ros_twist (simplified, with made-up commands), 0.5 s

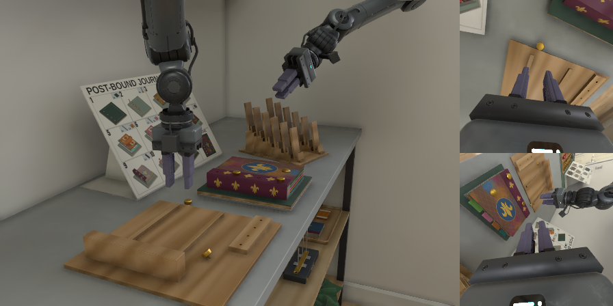R 337 -145 1061, 30 79 -54, 16 52 84, 13. L 466 153 900, 0 0 -100, -99 -17 0, 32. Base. Camera 23 872 1220, 39 -87 -29, -91 -41 -1

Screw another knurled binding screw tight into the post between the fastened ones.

right_twist: {linear: {x: 0.000, y: 0.000, z: 0.000}, angular: {x: 0.00, y: 0.00, z: 0.00}}
right_gripper: {position: 0.013}
left_twist: {linear: {x: 0.006, y: -0.045, z: -0.045}, angular: {x: 0.00, y: 0.00, z: 0.18}}
left_gripper: {position: 0.032}
cmd_vel: {linear: {x: 0.000, y: 0.000}, angular: {z: 0.000}}
